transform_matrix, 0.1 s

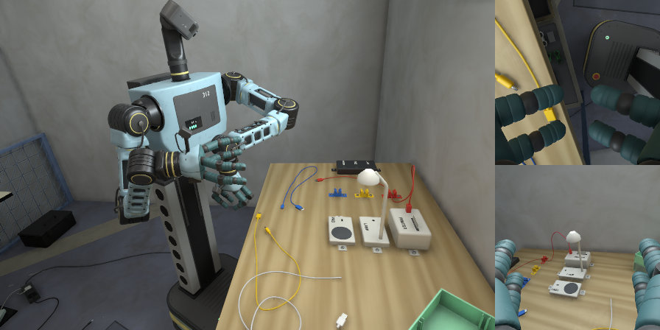R 461 -209 341, 73 68 -6, 67 -73 -11, 112, tips 19 -66 131, 19 66 131, -19 66 131, -19 -66 131. L 307 -94 81, 0 0 -100, -98 -19 0, 20, tips 19 18 109, 19 -18 109, -19 -18 109, -19 18 109. Base. Camera 879 -663 617, -59 68 -43, 78 61 -11
right matrix: 0.119 0.674 0.729 0.461 -0.043 -0.730 0.682 -0.209 0.992 -0.112 -0.058 0.341; gripper: 0.112; thumb: 0.019 -0.066 0.131; index: 0.019 0.066 0.131; middle: -0.019 0.066 0.131; ring: -0.019 -0.066 0.131
left matrix: 0.189 -0.982 -0.003 0.307 -0.982 -0.189 -0.003 -0.094 0.003 0.003 -1.000 0.081; gripper: 0.020; thumb: 0.019 0.018 0.109; index: 0.019 -0.018 0.109; middle: -0.019 -0.018 0.109; ring: -0.019 0.018 0.109
base: 0.000 0.000 0.000

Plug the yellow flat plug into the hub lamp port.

right matrix: 0.118 0.674 0.729 0.462 -0.041 -0.730 0.682 -0.208 0.992 -0.110 -0.059 0.341
left matrix: 0.189 -0.982 -0.003 0.307 -0.982 -0.189 -0.004 -0.093 0.003 0.003 -1.000 0.081; gripper: 0.021; thumb: 0.019 0.019 0.109
base: 0.013 -0.016 0.104
